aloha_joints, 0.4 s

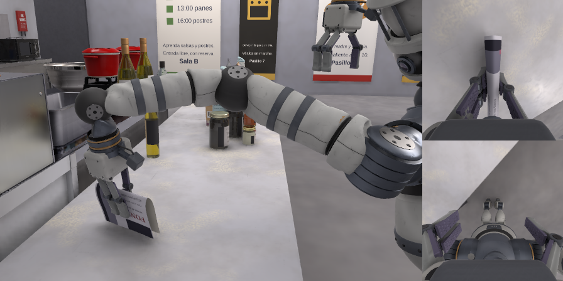R joints 165 6 94 73 -39 -111 78, 281 10 343, 0 0 -100, 0 -100 0, 120. L joints 136 16 -71 60 67 -92 -49, 435 513 72, 9 -23 -97, 34 -91 25, 18. Torso joints 382. Camera -243 794 420, 77 -58 -28, -60 -80 0
[2.366, 0.274, -1.240, 1.045, 1.169, -1.606, -0.861, 0.15, 2.882, 0.109, 1.640, 1.266, -0.685, -1.941, 1.369, 1.00, 0.382]

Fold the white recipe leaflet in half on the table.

[2.399, 0.326, -1.173, 1.118, 1.195, -1.651, -0.912, 0.08, 2.882, 0.108, 1.640, 1.265, -0.685, -1.941, 1.369, 1.00, 0.382]
